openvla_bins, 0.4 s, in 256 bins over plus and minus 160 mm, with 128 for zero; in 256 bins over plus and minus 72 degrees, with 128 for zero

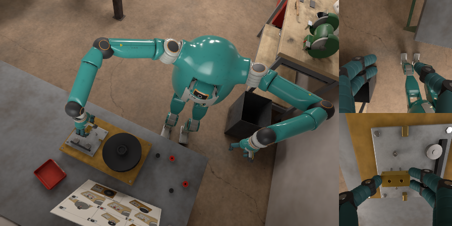R -435 82 994, -14 42 89, -39 81 -44, 43, tips 0 -30 145, 12 29 147, -12 30 146. L 356 198 957, -15 44 89, -96 -29 -2, 62, tips 0 40 146, 12 -39 146, -12 -39 147. Base. Camera 1103, 14 -43 -89

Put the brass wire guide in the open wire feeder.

127 130 132 128 128 128 57 128 128 128 128 128 128 128 128 128 128 128 128 128 128 128 126 128 128 128 128 128 128 128 128 128 128 128 128
